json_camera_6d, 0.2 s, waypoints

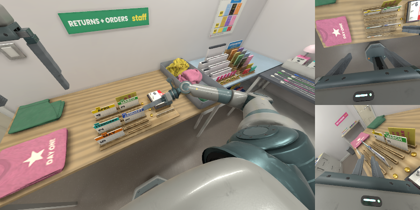R -71 16 636, -89 43 13, 9 -12 99, 26. L -326 -36 277, 0 66 75, 89 -34 31, 128. Base. Camera 1464, 0 -66 -75
{"right": {"position": [-0.071, 0.016, 0.636], "rotation": [-0.443, -0.894, -0.071, 0.087, -0.122, 0.989], "gripper": 0.026}, "left": {"position": [-0.326, -0.036, 0.277], "rotation": [-0.463, -0.663, 0.588, 0.886, -0.345, 0.309], "gripper": 0.128}, "base": [0.000, 0.000, 0.000]}

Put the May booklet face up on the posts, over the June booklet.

{"right": {"position": [-0.131, 0.039, 0.602], "rotation": [-0.557, -0.794, -0.244, -0.001, -0.293, 0.956], "gripper": 0.026}, "left": {"position": [-0.326, -0.036, 0.277], "rotation": [-0.463, -0.663, 0.588, 0.886, -0.346, 0.308], "gripper": 0.128}, "base": [0.000, 0.000, 0.000]}
